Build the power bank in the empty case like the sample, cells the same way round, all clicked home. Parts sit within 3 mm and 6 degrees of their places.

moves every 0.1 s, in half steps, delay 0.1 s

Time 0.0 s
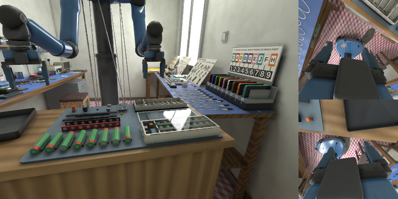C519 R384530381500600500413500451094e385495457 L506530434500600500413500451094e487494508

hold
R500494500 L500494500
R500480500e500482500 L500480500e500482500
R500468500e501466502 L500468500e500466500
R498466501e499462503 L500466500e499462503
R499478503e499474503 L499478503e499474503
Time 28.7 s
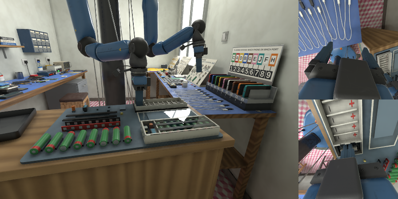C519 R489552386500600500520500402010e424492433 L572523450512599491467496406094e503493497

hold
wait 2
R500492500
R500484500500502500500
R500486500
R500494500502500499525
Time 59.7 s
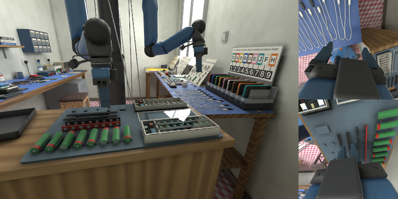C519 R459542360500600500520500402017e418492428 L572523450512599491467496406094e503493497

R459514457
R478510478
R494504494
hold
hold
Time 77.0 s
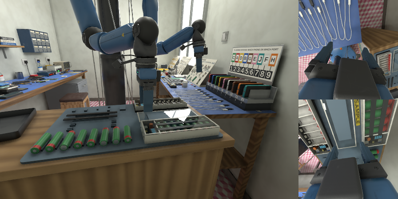C519 R495542357500600501520501402071e439484415 L572523450512599491467496406094e503493497

R456506416
R460512419
R467514433
R475514452
R486508476
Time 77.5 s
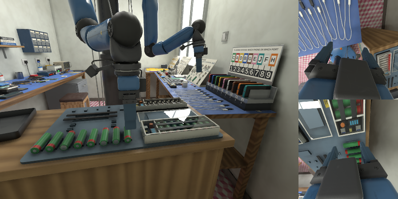C519 R484544336500600501520501402071e439478402 L572523450512599491467496406094e503493497

hold
hold
hold
hold
hold
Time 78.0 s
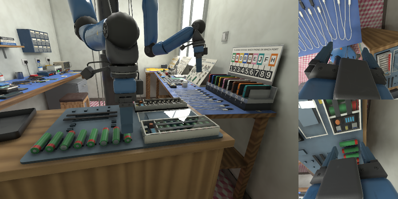C519 R483545334500600500520500402071e439477400 L572523450512599491467496406094e503493497

R501500497
R502502499
hold
hold
R500498500
hold
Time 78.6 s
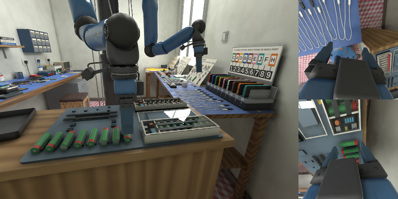C519 R484545334500600500520500402071e439477400 L572523450512599491467496406094e503493497

R499504498
R499516498
R500522500
R500524500
R500520500
R500510500
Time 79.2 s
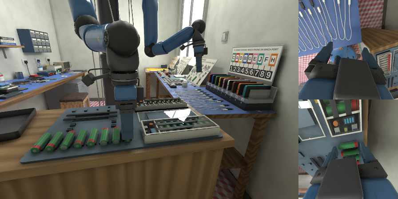C519 R484550334500600500520500402071e440476399 L572523450512599491467496406094e503493497

R500504500
hold
hold
R500498500500500500478
R500500500
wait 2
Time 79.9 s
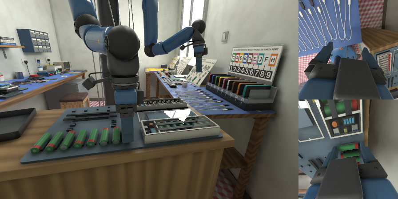C519 R484551333500600500520500402071e440476398 L572523450512599491467496406094e503493497

hold
hold
hold
hold
R501486502
R502472503
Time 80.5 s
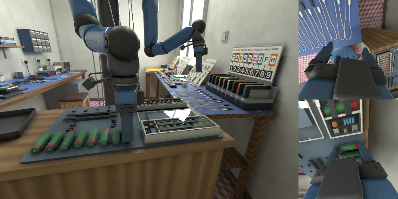C519 R484551334500600500520500402064e440476398 L572523450512599491467496406094e503493497

R515462519
R529456536
R545458556
R557468570
R566482576
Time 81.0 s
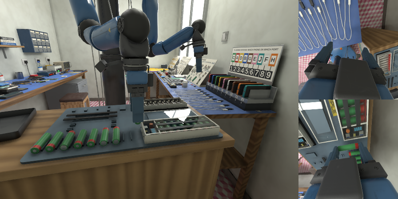C519 R492540343500600500520500402064e441479404 L572523450512599492467496406094e503493497

R568494580
R568500580
R565500579
R566500581
R566498581
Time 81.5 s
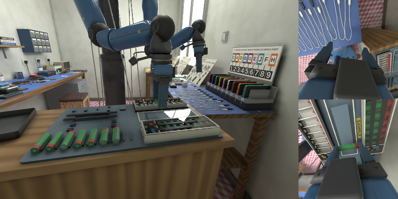C519 R510539365499600500520500402064e446480413 L572523450512599492467496406094e503493497

R565498579
R567500578
R567506578
R566510576
R552512564
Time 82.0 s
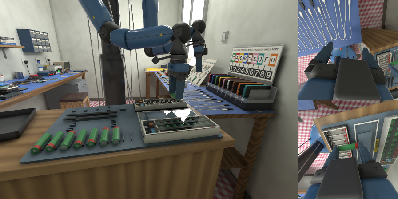C519 R529540387499600500520500402064e455478420 L572523450512599492467496406094e503493497

R537514545
R520510523
R504502507
hold
hold
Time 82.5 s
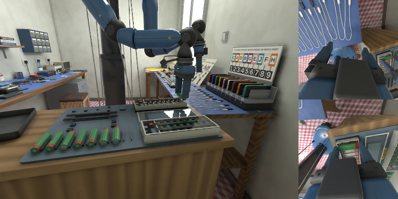C519 R536543395500600500520500402064e461475423 L572523450512599491467496406094e503493497

hold
hold
R501516502
R501530504
R498522504
R499510503499500498500
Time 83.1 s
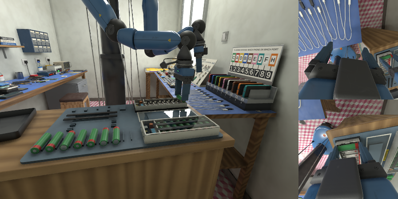C519 R536546396500600500520500402064e462474423 L572523450512599491467496406094e503493497

hold
R500502500500500500510
R500502500500500500507
hold
hold
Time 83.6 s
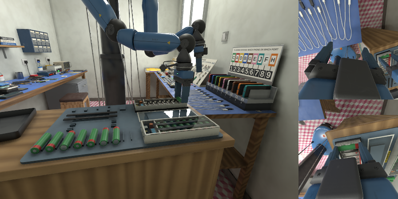C519 R536548396500600500520500402064e462475423 L572523450512599491467496406094e503493497

hold
hold
hold
hold
R500492500
R495484496
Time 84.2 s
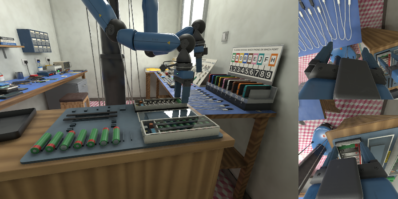C519 R536548396500600500520500402071e462475423 L572523450512599491467496406094e503493497

R479476480
R460470459
R442478438
R430490424
R425498420
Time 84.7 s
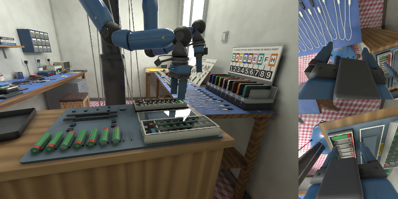C519 R528542387500600500520500402071e455478421 L572523450512599491467496406094e503493497

R425500420
R425500420
R425500420
R425500420
R425500420
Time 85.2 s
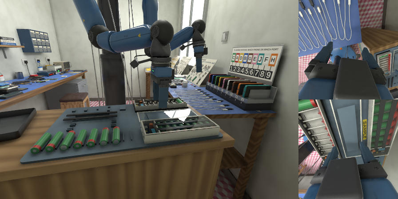C519 R507542365501600500520500402071e444482415 L572523450512599491467496406094e503493497

R425500420
R424500419
R425504420
R429510423
R440516436
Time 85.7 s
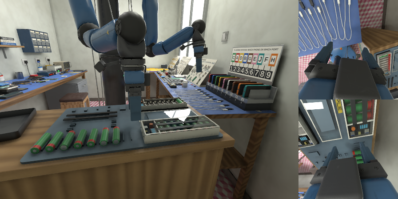C519 R486542343501600500520500402071e437481407 L572523450512599491467496406094e503493497

R457516454
R477508477
hold
hold
R501500502
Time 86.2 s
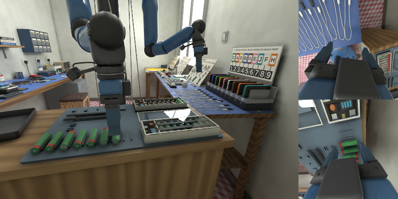C519 R476545332500600500520500402071e435479401 L572523450512599491467496406094e503493497

hold
R500502500
R500510500
R498520501
R500524500
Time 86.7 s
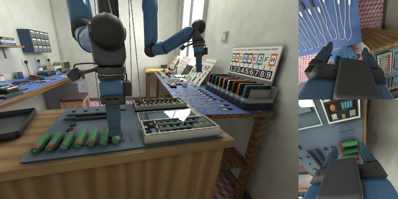C519 R476546332500600500520500402071e435479401 L572523450512599491467496406094e503493497

R501524502
R501516502500498500500
R500508500
R499500498500500500500
hold
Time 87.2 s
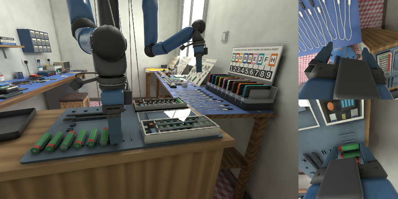C519 R476551332500600500521500402071e436478400 L572523450512599491467496406094e503493497

R500500500
R500500500500500500479
R500500500
hold
hold
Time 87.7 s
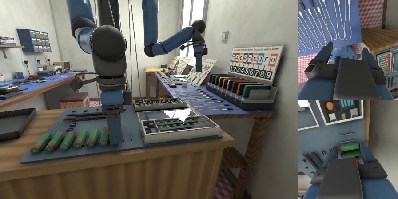C519 R476551332500600500520500402071e436478400 L572523450512599491467496406094e503493497

hold
hold
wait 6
R498486501
R501474504500504500500
R511468512500524500500
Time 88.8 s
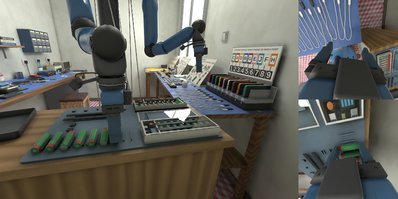C519 R476550332500600500520500402064e435479400 L572523450512599491467496406094e503493497

R522466526500546500500
R533464538500564500500
R541464547500574500500
R546476554500578500500
R548488554502580499500
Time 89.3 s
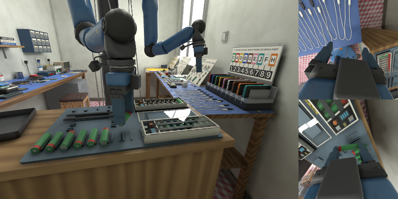C519 R483541340500600499474499403064e436481406 L572523450512599492467496406094e503493497

R550496556502580499500
R550498556502580499500
R548500557500580500500
R550498556500580500500
R550498556502580499500
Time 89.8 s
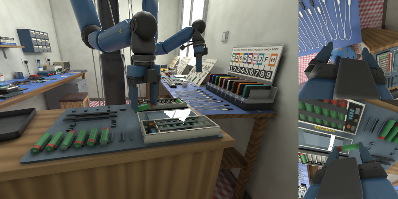C519 R496540356500600500414500448064e440483413 L572523450512599492467496406094e503493497

R550500556502580499500
R550500556500580500500
R550498556500580500500
R548498557500580500500
R548500557500580500500
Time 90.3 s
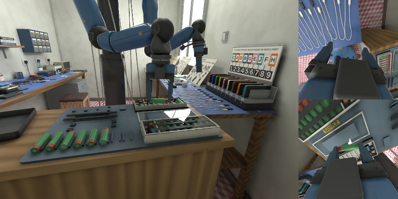C519 R510539371499600500403499522064e445482418 L572523450512599492467496406094e503493497

R551502558499580498500
R550502556501580497500
R547506555502580499500
R546510554500578500500
R539514544500566500500
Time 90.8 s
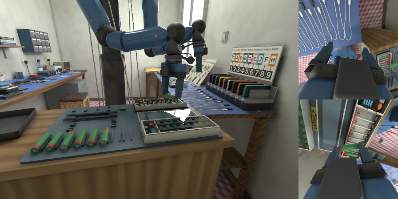C519 R524540387500600500445500584064e452480422 L572523450512599491467496406094e503493497

R528512532500548500500
R514506517499526498500
hold
hold
hold
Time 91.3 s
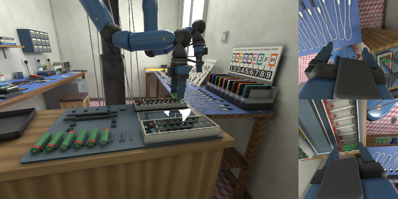C519 R530543394500600499480500598064e456479424 L572523450512599491467496406094e503493497

R500500500
hold
R500508500
R500522500503502501500
R498526501
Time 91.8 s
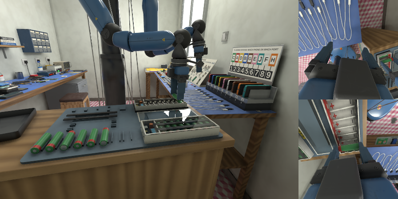C519 R530545394500600500480500598064e456478424 L572523450512599491467496406094e503493497

R499516503
R499506503
hold
R500500500500500500510
R500500500500500500507
hold
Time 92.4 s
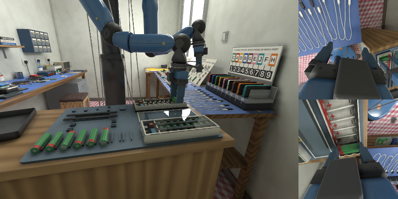C519 R530548395500600501480499598064e457478424 L572523450512599491467496406094e503493497

hold
hold
hold
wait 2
R500494500
R496486498
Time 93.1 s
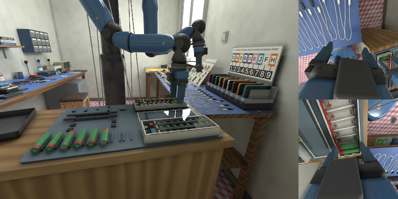C519 R530548395500600501480499598071e457478424 L572523450512599491467496406094e503493497

R482476483
R465470463
R447478446
R437488434
R430496429
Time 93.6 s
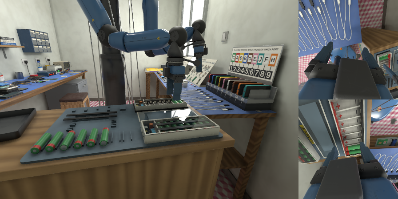C519 R523542387500600501481499598071e451481422 L572523450512599491467496406094e503493497

R430498429
R432500430
R433500429
R432500430
R430500429
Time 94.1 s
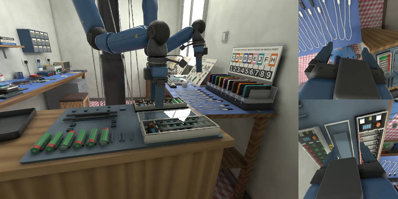C519 R504542368500600501480499598071e442484417 L572523450512599491467496406094e503493497

R430500429
R432500430
R433500429
R432500428
R432504430
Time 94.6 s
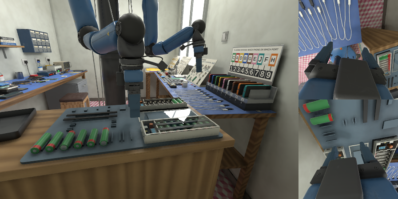C519 R485542348500600501480499598071e436483410 L572523450512599491467496406094e503493497

R434512434
R446514445
R460514459
R481508479
R494502494
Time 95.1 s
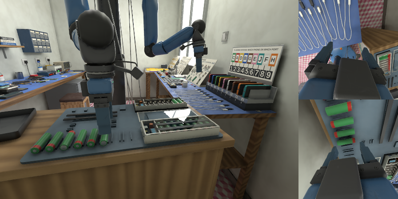C519 R469545331500600501480499598071e432480401 L572523450512599491467496406094e503493497

hold
hold
R499510503497500499500
R499522503
R499526503
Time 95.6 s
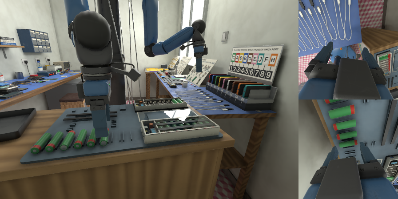C519 R469546331500600500480500598071e432480401 L572523450512599491467496406094e503493497

R501524502
R501516502
R500506500
hold
R500500500
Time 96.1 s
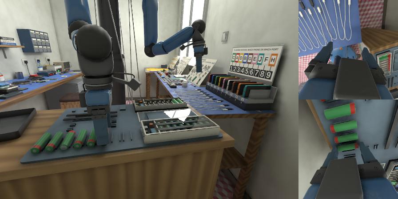C519 R469551331500600500480500598071e432480401 L572523450512599491467496406094e503493497

R500500500500500500479
hold
R500502500
hold
hold
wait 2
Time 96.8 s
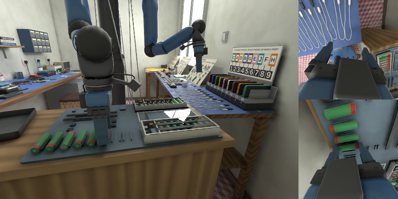C519 R469552331500600500480500598064e432480401 L572523450512599491467496406094e503493497

hold
R498486501
R502474503500496500500
R512468514500476500500
R522464526500454500500
R535462537500436500500
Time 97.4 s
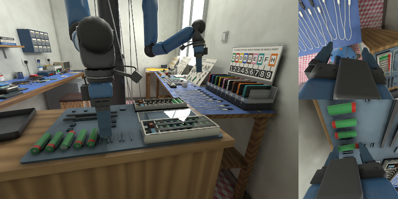C519 R470546333500600500468500595064e432481403 L572523450512599492467496406094e503493497

R543466546500426500500
R547478553500422500500
R550488556500420500500
R551496558501420502500
R552498556501420502500
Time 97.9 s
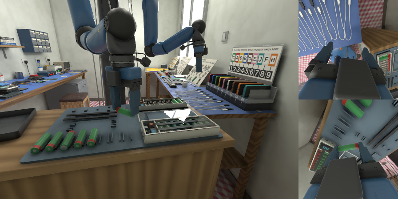C519 R483540347500600499413501550064e434484410 L572523450512599492467496406094e503493497

R551500558500420500500
R550500556500420500500
R550498556500420500500
R552498556502422499500
R552500556502422499500
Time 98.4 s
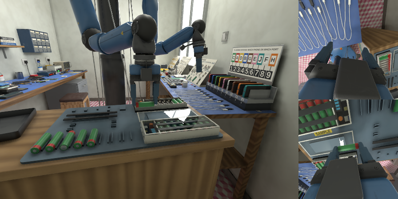C519 R497540362500600499403500475064e438485417 L572523450512599492467496406094e503493497

R552500556500420500500
R551500558500420500500
R551498558500422500500
R551500558500420500500
R550502556500420500500
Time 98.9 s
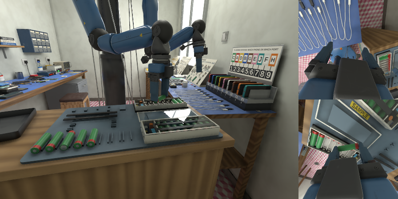C519 R511540378500600499447499415064e443484421 L572523450512599492467496406094e503493497

R550506556500422500500
R550510553500424500500
R540514545500436500500
R528512532500452500500
R516506516500474500500
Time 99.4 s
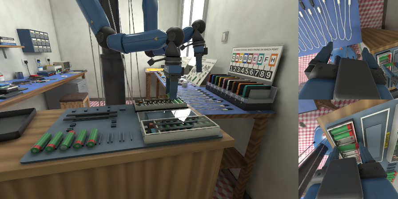C519 R524543392500600499513499401064e450482425 L572523450512599491467496406094e503493497

R503502505
hold
hold
hold
hold
R498514501502500499500
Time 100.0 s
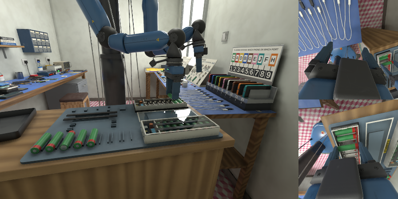C519 R525543393500600499520499402064e451482425 L572523450512599491467496406094e503493497

R497526499503500501500
R497522499
R498508501
R499502503
R501500502500500500510
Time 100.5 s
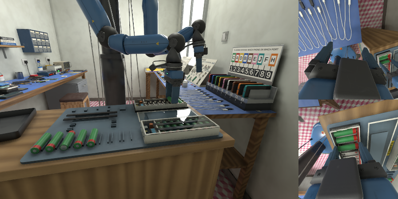C519 R524548393500600500520501402064e451481425 L572523450512599491467496406094e503493497

R500500500500500500507
hold
hold
hold
hold
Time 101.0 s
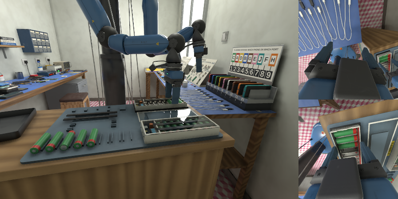C519 R525548394500600500520500402074e451481425 L572523450512599491467496406094e503493497

hold
hold
R500494500
R496486498
R482476483
R464470464
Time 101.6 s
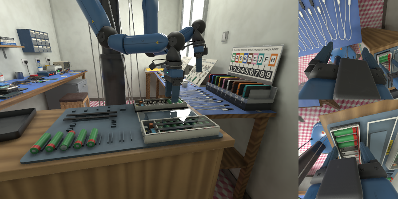C519 R524546393500600500520500402071e451482425 L572523450512599491467496406094e503493497

R447478446
R434488434
R429496430
R429498427
R428500428
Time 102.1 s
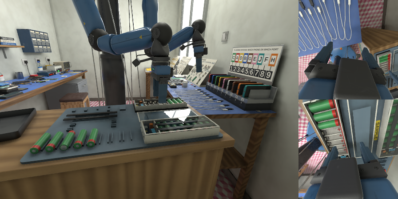C519 R508541376500600501520501402071e442485422 L572523450512599491467496406094e503493497

R429500430
R429500430
R429500430
R430500429
R430500429
